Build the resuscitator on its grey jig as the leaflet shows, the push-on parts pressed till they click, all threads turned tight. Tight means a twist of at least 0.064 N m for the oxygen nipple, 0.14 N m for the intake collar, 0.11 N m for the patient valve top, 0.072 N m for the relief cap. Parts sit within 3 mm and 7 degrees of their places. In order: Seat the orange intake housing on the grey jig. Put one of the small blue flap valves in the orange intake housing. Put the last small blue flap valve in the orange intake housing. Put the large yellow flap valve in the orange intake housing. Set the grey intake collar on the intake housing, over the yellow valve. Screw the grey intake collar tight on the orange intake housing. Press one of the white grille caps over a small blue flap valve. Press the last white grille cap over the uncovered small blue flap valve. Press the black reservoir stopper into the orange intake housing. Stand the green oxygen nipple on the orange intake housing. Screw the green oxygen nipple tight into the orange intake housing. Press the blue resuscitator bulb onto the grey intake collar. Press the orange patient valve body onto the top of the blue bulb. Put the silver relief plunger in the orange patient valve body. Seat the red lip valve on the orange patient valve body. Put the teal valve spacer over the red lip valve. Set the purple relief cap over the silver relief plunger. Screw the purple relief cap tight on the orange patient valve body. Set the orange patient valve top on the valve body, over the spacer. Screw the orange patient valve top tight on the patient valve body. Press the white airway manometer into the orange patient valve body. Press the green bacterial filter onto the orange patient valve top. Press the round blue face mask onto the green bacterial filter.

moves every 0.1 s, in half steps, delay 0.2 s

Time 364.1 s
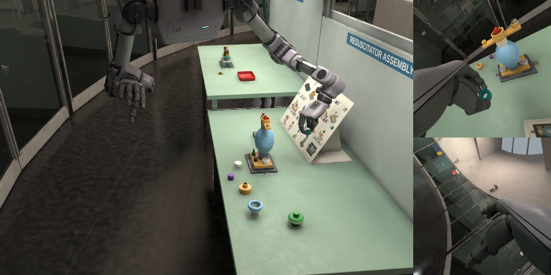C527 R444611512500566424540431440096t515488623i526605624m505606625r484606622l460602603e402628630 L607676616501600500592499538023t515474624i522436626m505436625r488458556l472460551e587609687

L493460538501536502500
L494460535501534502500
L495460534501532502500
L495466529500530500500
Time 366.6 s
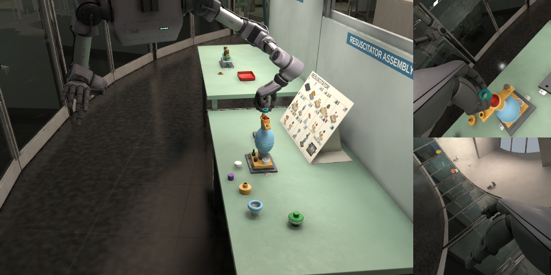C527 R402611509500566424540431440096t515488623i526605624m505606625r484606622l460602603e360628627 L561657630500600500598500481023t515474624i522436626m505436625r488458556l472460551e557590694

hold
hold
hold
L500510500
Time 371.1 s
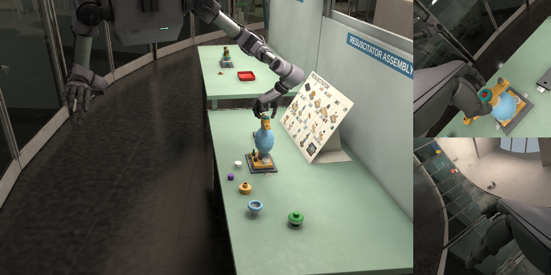C527 R403611509500566424540431440096t515488623i526605624m505606625r484606622l460602603e361628627 L563666630500600501598500481044t515483624i523423626m505424625r489460562l473462556e551600691

L500496500r500500502
L500490500
L497476502
L487464501500498500500
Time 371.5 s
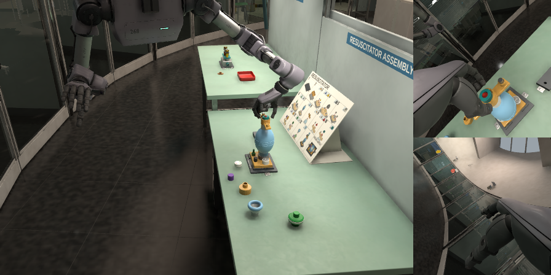C527 R403611509500566424540431440096t515488623i526605624m505606625r484606622l460602603e361628627 L563665630500600501598500481045t515483624i523423625m505424625r489460566l473462559e551600691

L460472500500496500500
L430492495501494502500
L409512480499492503500
L404528464498490501500
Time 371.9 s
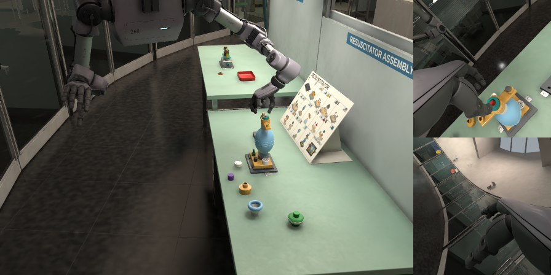C527 R403611509500566424540431440096t515488623i526605624m505606625r484606622l460602603e361628627 L557659630501600501598499483045t515483624i523423625m505424625r489460566l473462559e555593694

L411540453500490500500
L424548444500490500500
L435558435500490500500
L445566433500492500500
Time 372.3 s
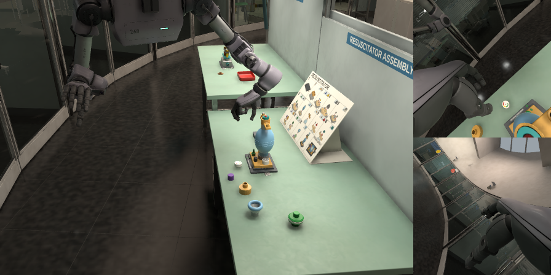C527 R403611509500566424540431440096t515488623i526605624m505606625r484606622l460602603e361628627 L537666622500600501599500490045t515483624i523423625m505424625r489460566l473462559e540610693

L455576434500492500500
L466582439499492498500
L477588446499492498500
L486596452499492498500
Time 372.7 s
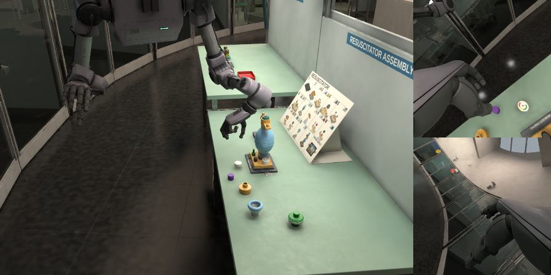C527 R403611509500565424540431440096t515488623i526605624m505606625r484606622l460602603e361628627 L526682607499600501600501497045t515483624i523423625m505424625r489460566l473462559e514629674

L494592461499492498500
L499584472499492498500
L501574483497492499500
L502560492497494499500
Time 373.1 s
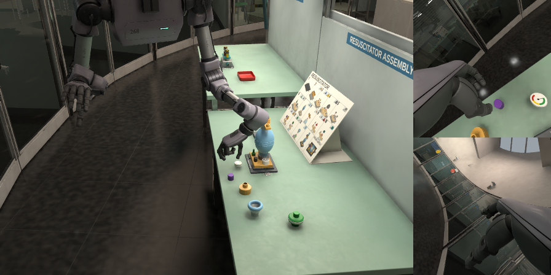C527 R403611509500565424540431440096t515488623i526605624m505606625r484606622l460602603e361628627 L523702597499600501600501503045t515483624i523423625m505424625r489460566l473462559e505632658

L502548496499496498500
L501534497
L502518499499498498500
hold
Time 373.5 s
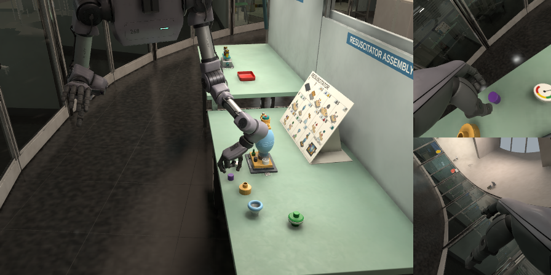C527 R403611509500565424540431440096t515488623i526605624m505606625r484606622l460602603e361628627 L523714595500600500600500507045t515483624i523423625m505424625r489460566l473462559e505631651

hold
hold
hold
hold
hold
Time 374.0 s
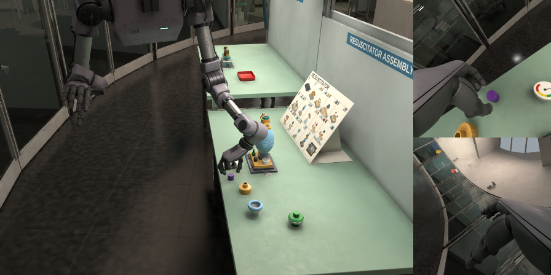C527 R403611509500566424540431440096t515488623i526605624m505606625r484606622l460602603e361628627 L523716595500600500600500508045t515483624i523423625m505424625r489460566l473462559e506631650

L499512506t500496500i500502500m500503500
L498524511t500495500i500504500m500505500
L498526511t500495500
L499520506t500496500i500504500m500505500
L499514503t500496500i500504500m500505500
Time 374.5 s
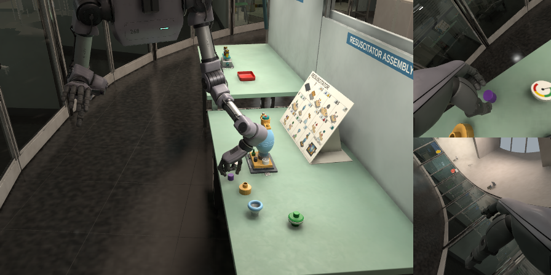C527 R403611509500566424540431440096t515488623i526605624m505606625r484606622l460602603e361628627 L523719597500600500600500508038t515480624i523426625m505427625r489460566l473462559e506631650

L500510500t500496500m500505500
L500506500t500496500i500503500m500505500
Lt500496500i500503500m500505500
Lt500496500i500503500m500505500
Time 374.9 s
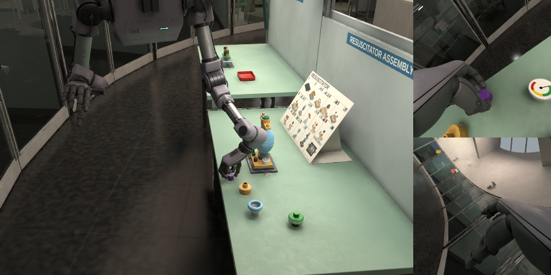C527 R403611509500566424540431440096t515488623i526605624m505606625r484606622l460602603e361628627 L523722597500600500600500508028t515475624i523430625m505433625r489460566l473462559e506631648

Lt500501500i500503501m500501500
Lt500501500i500503501m500499500
L500498500i500504500
L500494500i499506500
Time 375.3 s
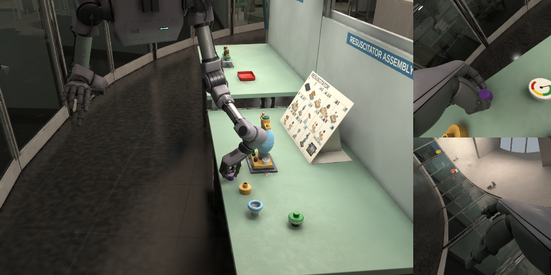C527 R403611509500566424540431440096t515488623i526605624m505606625r484606622l460602603e361628627 L523722597500600500600500508024t515474625i522433625m505436626r489460566l473462559e506631648

L500480500500498500500i499507500
L501466502500494500500t501494499i500502499m500503499
L503460505500486500500t501487497i500503498m500505498r500500497l500500498
L508460509500478500500t502481495i500505497m500508497
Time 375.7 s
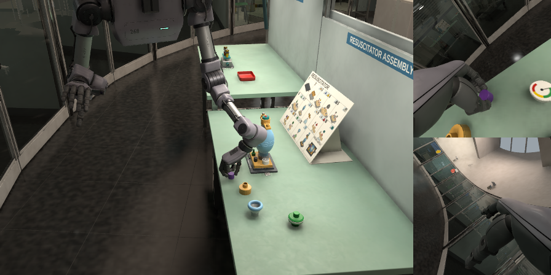C527 R403611509500566424540431440096t515488623i526605624m505606625r484606622l460602603e361628627 L523719597500600500600500509024t515476625i522438626m505435626r489460566l473462559e506631650

L515458516501472502500t502481495i499509497m500508497r500500497l500500497
L519456523501466502500t502481494i499511496m500509496r500500497
L525456529500464500500r500500497l500500498
L528460532498466501500i499511497r500500497l500500498
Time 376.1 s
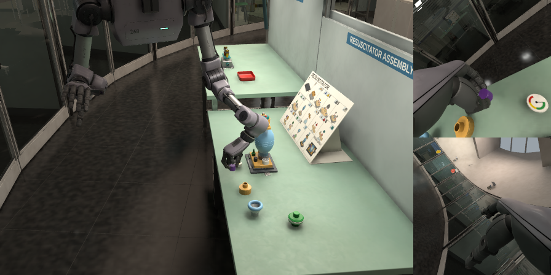C527 R403611509500566424540431440096t515488623i526605624m505606625r484606622l460602603e361628627 L525710600500600500596500527020t515471624i522436625m505437625r489460563l473462557e506632661

L529464534498466501500m500508497r500500497l500500498
L529466534500466500500
L528466532500466500500r500499497l500499498
L527468531498468501500t501488497i499508498m500506498l500499498
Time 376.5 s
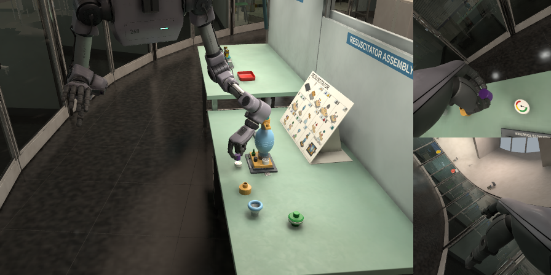C527 R403611509500566425540431440096t515488623i526605624m505606625r484606622l460602603e361628627 L531701607500600500586500551020t515471624i522436625m505437625r489460559l473462554e512628679

L523472525498472501500t501486496i499509497l500499498
L518478521500478500500t501484495i499510497m500508497r500499499l500499498
L515482516500484500500t501487497i499508498m500506498
L510486512500488500500r500498499l500499499
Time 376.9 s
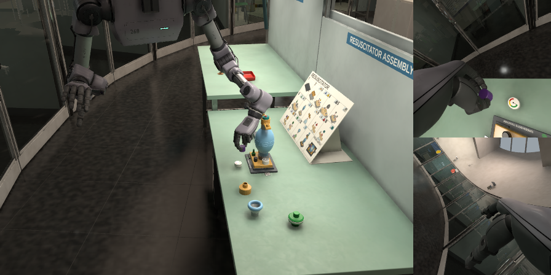C527 R403611509500566425540431440096t515488623i526605624m505606625r484606622l460602603e361628627 L537694613500600500572500570020t515472624i522436625m505437625r488459557l473461552e520621694

L506492506500492500500
L501498502
hold
hold
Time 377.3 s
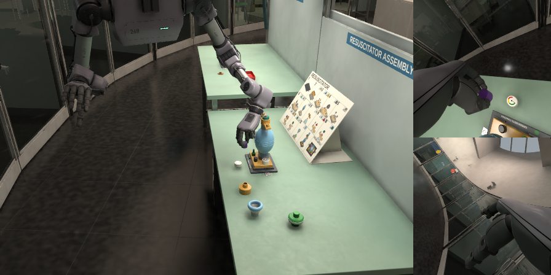C527 R403611509500566424540431440096t515488623i526605624m505606625r484606622l460602603e361628627 L539691615500600500566500575020t514472624i522437626m505437625r488457556l472460551e524616700

hold
R500492500e500492500 L500492500e500492500
R500480500e500480500 L500480500e500480500
R500468500e500466500 L500468500e500468500
R500458500e501460497 L500458500e501458502
R500448500e501460494 L500448500e506452506
